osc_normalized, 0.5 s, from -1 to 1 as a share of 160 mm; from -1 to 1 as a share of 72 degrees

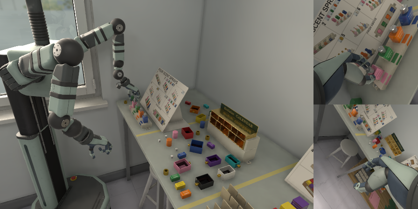R 383 -239 100, 0 -1 -100, 74 68 -1, 48, tips 13 9 105, 20 69 105, 6 70 105, -8 33 55. L 389 351 82, 0 -1 -100, -97 -25 0, 27, tips 13 -20 104, 20 -59 105, 6 -59 105, -9 -34 56. Base. Camera 710 -904 708, -11 88 -46, 99 14 2

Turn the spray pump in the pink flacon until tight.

[0.001, -0.005, -0.002, 0.000, 0.000, 0.000, -0.20, 0.000, 0.000, 0.000, 0.000, 0.000, 0.000, 0.000, 0.000, 0.000, 0.000, 0.000, 0.000, 0.004, -0.004, 0.002, 0.007, 0.004, 0.458, 0.32, 0.000, 0.000, 0.000, 0.000, 0.000, 0.000, 0.000, 0.000, 0.000, 0.000, 0.000, 0.000, 0.000, 0.000, 0.000]
